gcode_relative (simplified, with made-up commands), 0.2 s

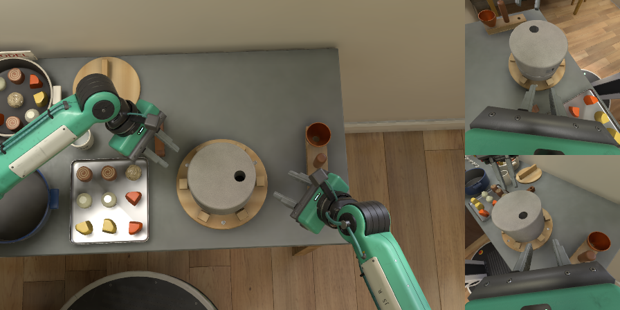R 504 -293 113, 29 64 -71, 91 -41 1, 42. L 522 -39 102, -22 -59 -78, -93 37 -1, 29. Base. Camera 278 -223 1348, 21 4 -98, 20 -98 0

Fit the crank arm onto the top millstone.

T1 G91 G1 X8.6 Y-16.4 Z0.1 A0.8 B-0.2 C-3.4 S42.2
T2 G91 G1 X10.6 Y7.3 Z-3.9 A1.2 B-0.3 C-7.2 S29.3
